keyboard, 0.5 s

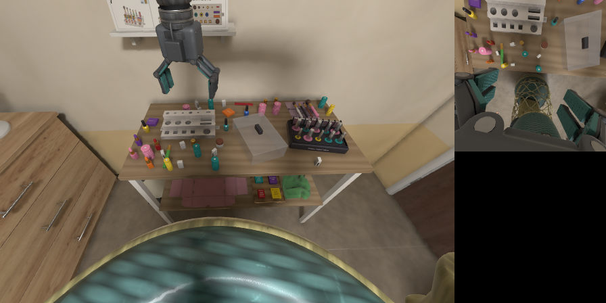R -97 236 404, 0 100 0, 98 0 -18, 112. Camera 582, 0 77 64, 100 0 0

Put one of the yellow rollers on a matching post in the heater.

> d17 w6 e2
